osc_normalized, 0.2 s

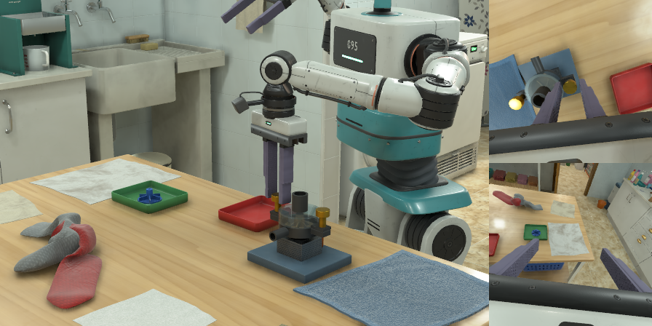R 300 -361 394, 84 7 -54, 14 -98 10, 128. L 481 299 132, 0 0 -100, 20 -98 0, 36. Base. Camera 1131 1721 668, -36 -89 -29, -93 38 -1

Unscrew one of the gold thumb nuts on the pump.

[0.000, 0.000, 0.000, 0.000, 0.000, 0.000, -1.00, 0.000, 0.000, 0.000, 0.001, 0.001, -0.703, 0.43, 0.000, 0.000, 0.000]
